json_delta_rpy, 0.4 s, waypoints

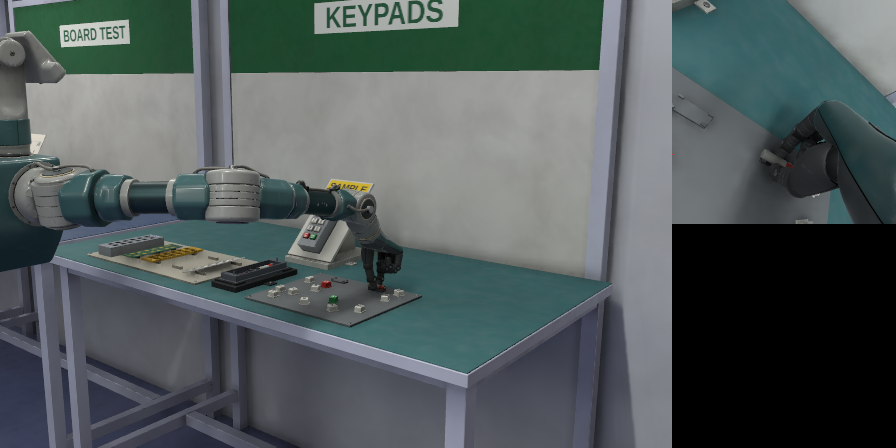R 636 -488 842, 0 0 -100, 100 0 0, 0, tips 15 35 124, 17 56 126, 6 44 70, -10 40 61, -21 40 55. Base. Camera -648 -1428 1300, 76 63 -20, 64 -77 0

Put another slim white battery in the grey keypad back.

{"arm": {"position": {"x": -1.2, "y": 1.7, "z": 16.2}, "rotation": {"roll": -0.1, "pitch": 0.3, "yaw": -0.2}, "thumb": {"thumb_x": 0.9, "thumb_y": 11.2, "thumb_z": -3.2}, "index": {"index_x": 1.7, "index_y": -12.1, "index_z": -4.4}, "middle": {"middle_x": 0.0, "middle_y": 0.1, "middle_z": -4.7}, "ring": {"ring_x": 0.1, "ring_y": 1.0, "ring_z": -4.5}, "little": {"little_x": 0.0, "little_y": 0.3, "little_z": -3.1}}, "base": {"forward": 0.1, "left": -0.7, "turn_left": 0.0}}
